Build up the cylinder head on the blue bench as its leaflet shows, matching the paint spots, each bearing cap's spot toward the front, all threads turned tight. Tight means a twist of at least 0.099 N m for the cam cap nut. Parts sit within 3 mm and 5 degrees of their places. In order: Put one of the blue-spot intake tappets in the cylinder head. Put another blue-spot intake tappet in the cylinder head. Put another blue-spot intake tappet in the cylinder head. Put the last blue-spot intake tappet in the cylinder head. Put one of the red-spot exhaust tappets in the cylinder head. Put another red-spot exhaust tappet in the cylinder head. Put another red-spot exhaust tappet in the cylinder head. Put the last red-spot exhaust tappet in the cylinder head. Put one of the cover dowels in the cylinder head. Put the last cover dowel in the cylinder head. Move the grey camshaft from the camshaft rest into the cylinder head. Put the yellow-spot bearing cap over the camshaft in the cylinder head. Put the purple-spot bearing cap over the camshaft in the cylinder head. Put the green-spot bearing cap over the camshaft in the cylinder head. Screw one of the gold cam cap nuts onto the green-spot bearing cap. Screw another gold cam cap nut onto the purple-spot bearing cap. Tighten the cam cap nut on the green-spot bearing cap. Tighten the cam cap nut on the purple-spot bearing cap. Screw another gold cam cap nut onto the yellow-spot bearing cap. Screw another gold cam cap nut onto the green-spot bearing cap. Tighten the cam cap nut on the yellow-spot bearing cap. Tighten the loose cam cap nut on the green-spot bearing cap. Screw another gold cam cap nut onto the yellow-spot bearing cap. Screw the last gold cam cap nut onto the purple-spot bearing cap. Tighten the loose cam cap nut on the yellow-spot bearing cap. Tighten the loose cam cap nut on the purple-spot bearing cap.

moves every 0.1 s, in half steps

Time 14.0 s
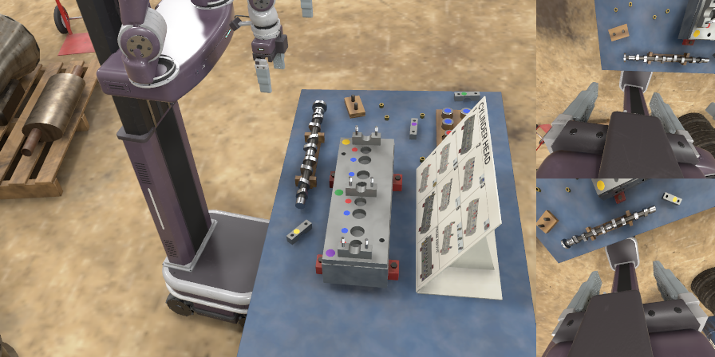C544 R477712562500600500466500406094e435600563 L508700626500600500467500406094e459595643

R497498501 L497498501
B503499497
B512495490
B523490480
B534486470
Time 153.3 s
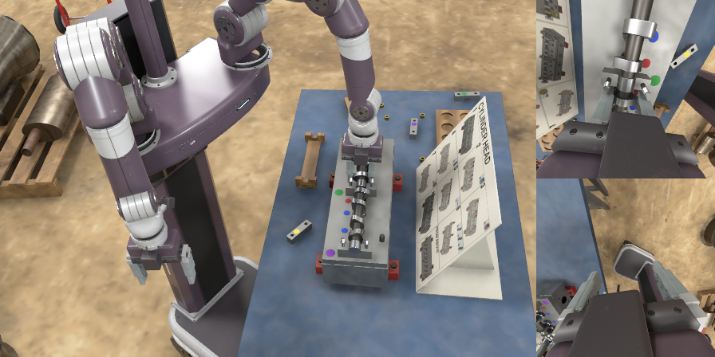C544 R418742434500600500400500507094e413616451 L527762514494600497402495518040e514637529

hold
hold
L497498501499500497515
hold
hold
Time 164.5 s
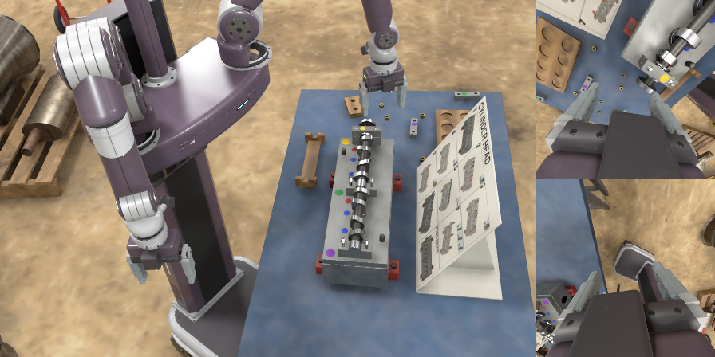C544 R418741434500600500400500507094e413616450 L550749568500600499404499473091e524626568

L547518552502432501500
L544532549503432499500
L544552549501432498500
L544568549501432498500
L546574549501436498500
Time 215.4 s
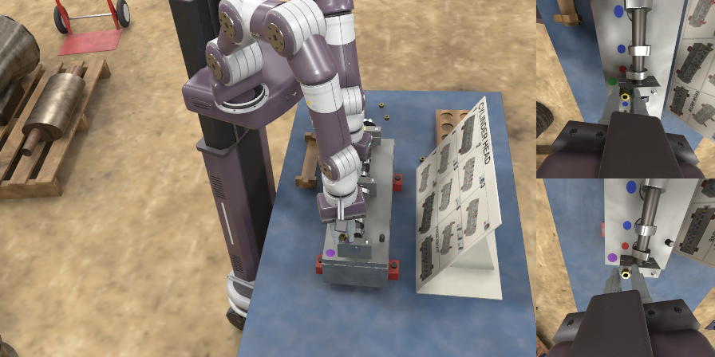C544 R511752461500600500598500517017e496630482 L520752508500600500594500466017e515638549

R499496502500454500500 L499498502500456500500
L499498502500486500500
hold
hold
hold
R499498502500550500500 L499498502498550499500
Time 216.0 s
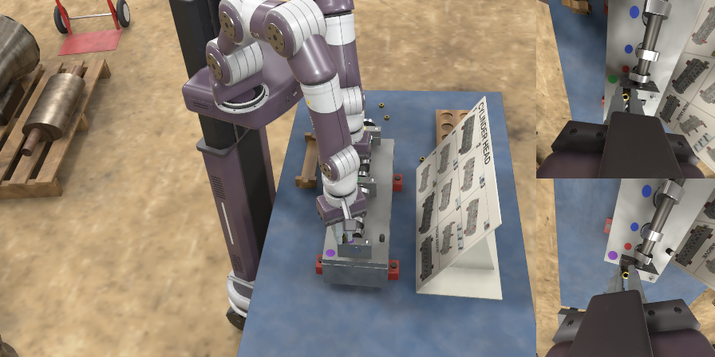C544 R511752461500600500595500530012e496630482 L520752508500600501598500479012e515638549

R499498502500600500500 L499498502500600500500
R499498502500616500500 L499498502500616500500
R501498503500616500500 L499498502500616500500
R501498503500616500500 L499498502502616501500
R501498503500616500500 L499498502502616501500
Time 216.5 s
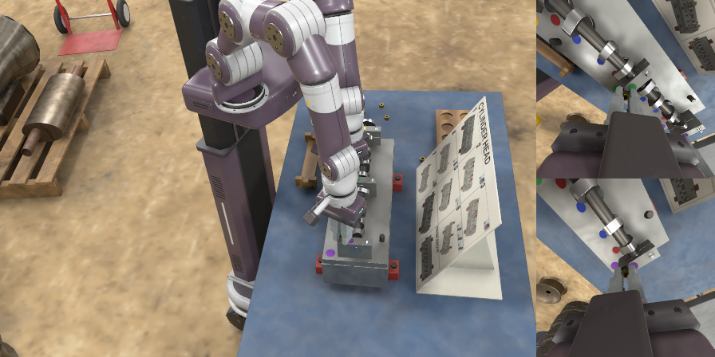C544 R511752461500600500573500432012e496630482 L520752508500600500530500405012e515638549

R501498503500616500500 L499498502500616500500
R502498501500616500500 L499498502500618500500
R502498501500616500500 L499498502502618501500
R502498501500616500500 L499498502502616501500
R502498501498618499500 L499498502500616500500
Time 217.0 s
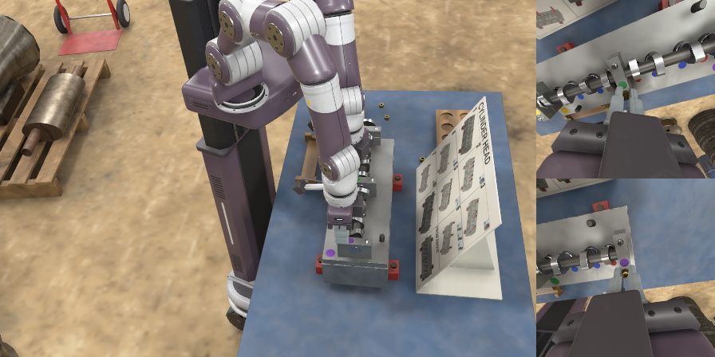C544 R510752461499600500471500404012e496630482 L520752508500600500427500431012e515638549

R502498501498618499500e503496495 L499498502500616500500e499500502
R502498501499616497500 L499498502501616498500
R500498500499616497500 L499498502501616498500
R500498500500616500500 L499498502502618501500
R500498500500616500500 L499498502502618501500
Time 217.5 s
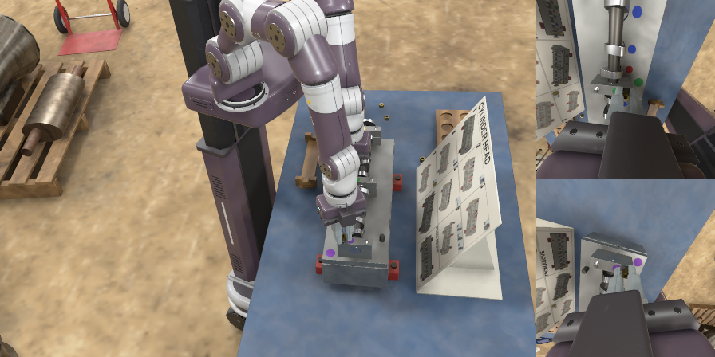C544 R511752461499600501401499485012e496630482 L520752508500600500407500536012e515638549

R500498500498616499500 L501498503501616498500
R500498500498618499500 L501498503500616500500
R500498500498618499500 L501498503500618500500
R500498500498616499500 L501498503500616500500
R500498500498616499500 L499498502500616500500
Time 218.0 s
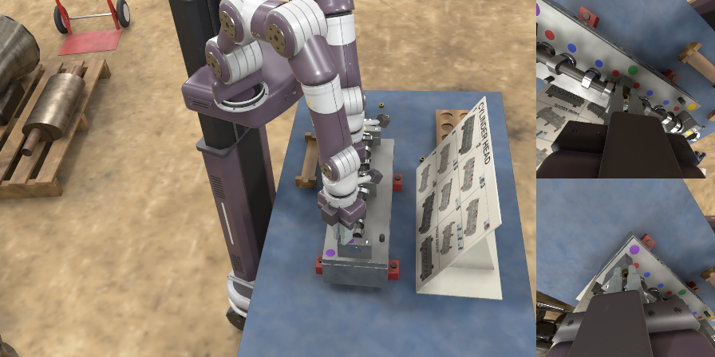C544 R511752461500600501434499575012e496630482 L520752508500600500481500598012e515638549

R498498499498612499500 L499498502500614500500
R498498499498592499500 L499498502500592500500
R497498501500568500500 L499498502498566499500
R499498502500544500500 L499498502498544499500
R499498502499526502510 L499498502500526500510
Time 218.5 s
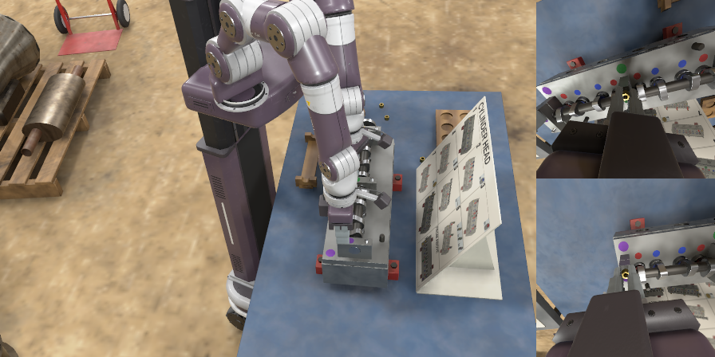C544 R511752461500600501517499599012e496630482 L520753508500600500563500577012e515638549

R499498502499512502500 L499498502500512500500
hold
hold
R498496504498490499500 L500498504500492500500
R498496504498450499500 L500498504500450500500
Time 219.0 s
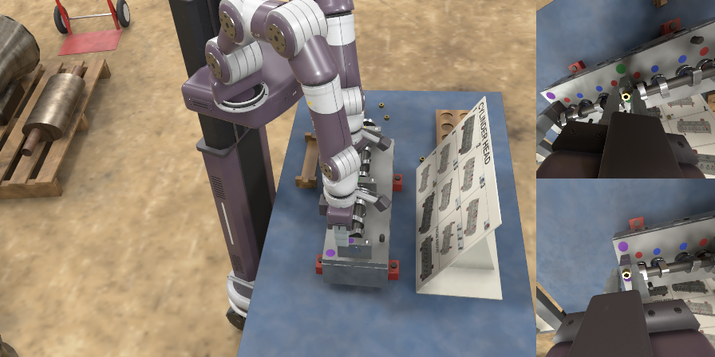C544 R511752461500600500520500598022e496630482 L520752508500600500566500575022e515638549

R498498504500406500500 L501498503498406499500
R499498502500386500500 L501500503498386499500
R499498502500384500500 L499500502500384500500
R501498503500384500500 L498498504500384500500
R501498503500384500500 L498498504498384499500
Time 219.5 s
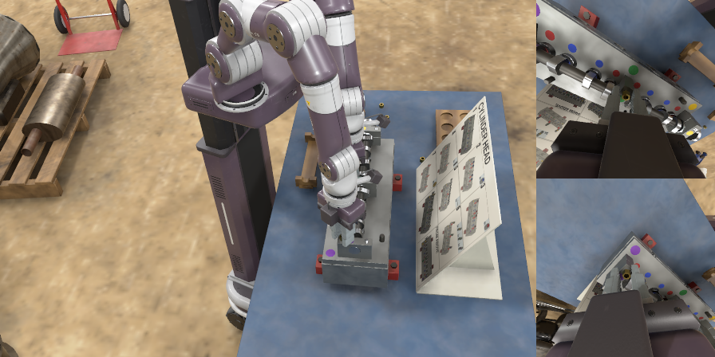C544 R511752460500600500427500568022e496630482 L520753508500600500470500595022e515638549

R498498504499384502500 L498498504498382499500
R498496504499382502500 L499498502500382500500
R500496504500382500500 L499498502499384502500
R501498503500384500500 L501498503497384501500
R499498502500384500500 L500498504498384499500
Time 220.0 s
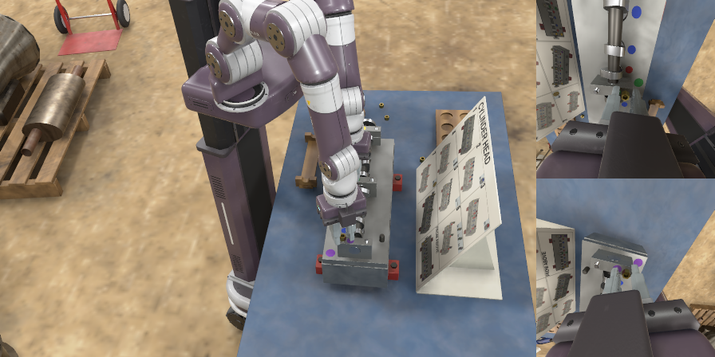C544 R511752461500600500407500463022e496630482 L520753508500600500401500514022e515638549

R499498502500384500500 L498498504500384500500
R499498502499384502500 L499498502500384500500
R498498504499382502500 L501498503500382500500
R500498504500382500500 L500498504497382501500
R499498502500384500500 L498498504497384501500
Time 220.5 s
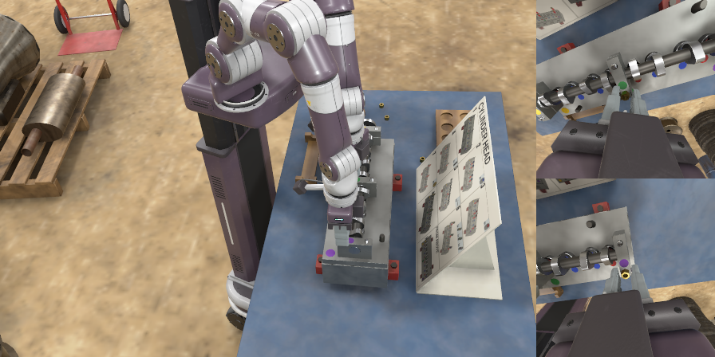C544 R511752461500600500493500400022e496630482 L520752508500600500444500417022e515638549

R499498502498384499500 L498498504498384499500
R498498504498384499500 L499498502498384499500
R498496504500384500500 L499498502500384500500
R501496503499384502500 L499498502499382502500
R501498503497382501500 L501500503498382499500
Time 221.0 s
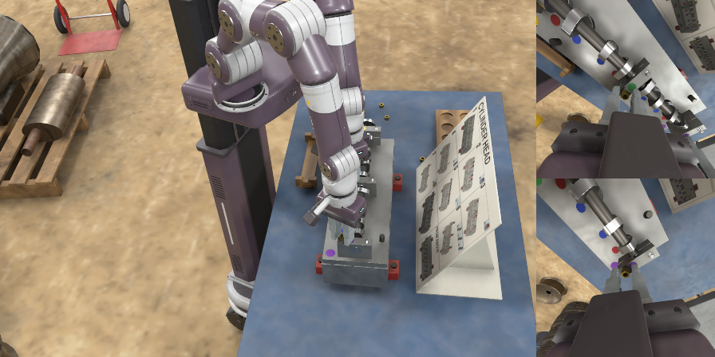C544 R511752461500600500587500450022e496630482 L520752508500600500551500414022e515638549

R498498504500386500500 L500500504498386499500
R498498504500400500500 L498498504498400499500
R499498502500420500484 L499498502498420499484
R499498502500454500500 L499498502500456500500
L501498503500486500500
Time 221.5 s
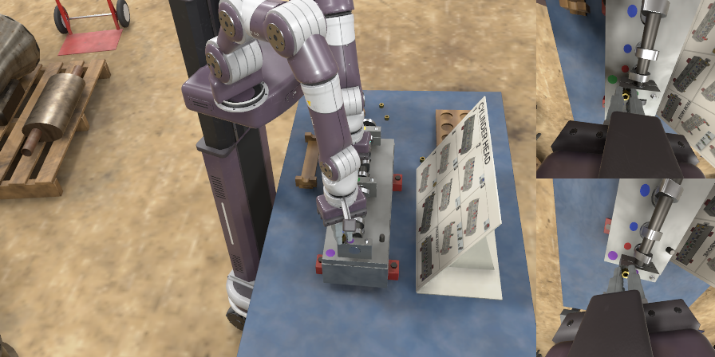C544 R511752461500600500596500529012e496630482 L520753508500600500597500478012e515638549

hold
hold
hold
R499498502500550500500 L501498503500550500500
R499498502500600500500 L501498503500600500500
R499498502500616500500 L501498503500616500500
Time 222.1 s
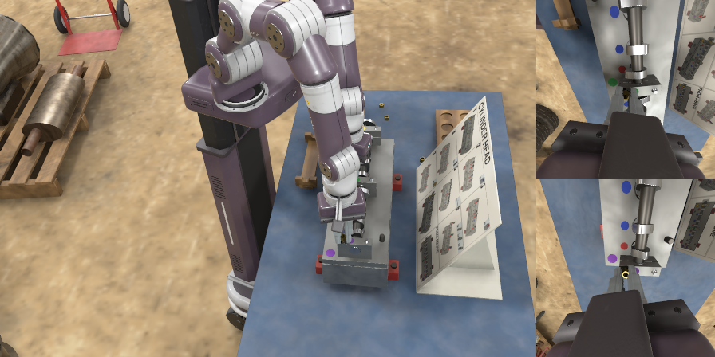C544 R511752461500600501600500492012e496630482 L520753508500600500583500445012e515638549

R501498503500616500500 L501498503500618500500
R501498503500616500500 L501498503500620500500
R501498503500616500500 L501498503500618500500
R501498503500616500500 L501498503501616498500
R502498501500616500500 L501498503501616498500e499504502
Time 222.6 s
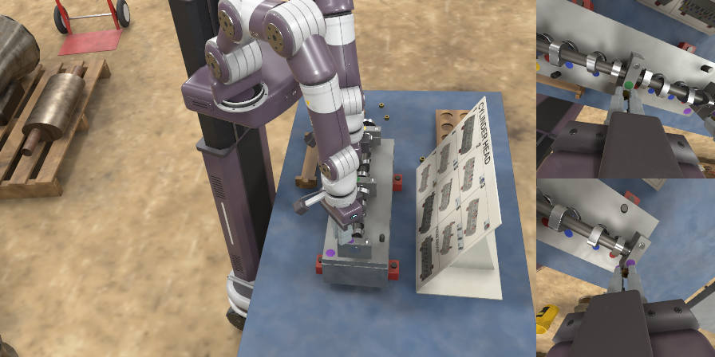C544 R510752461500600500537500407012e496630482 L520753508500600500486500401012e515638549

R502498501500616500500 L501498503503618499500
R502498501500618500500e503498495 L501498503503618499500e497502501
R502498501500618500500 L501498503500616500500
R502498501498616499500 L499498502500616500500
R503498499498616499500 L499498502501616498500
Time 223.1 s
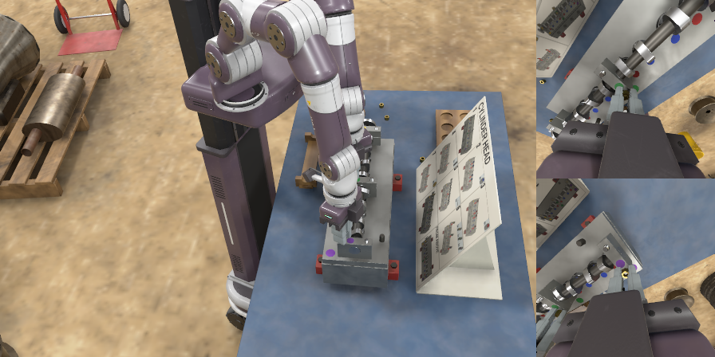C544 R510752461499600500432500426012e496630482 L520753508500600500405500470012e515638549

R503498499498616499500 L499498502501618498500
R501498498499616497500 L499498502501618498500
R501498498499618497500 L499498502501616498500
R501498498498618499500 L499498502503616499500
R501498498498616499500 L499498502503616499500
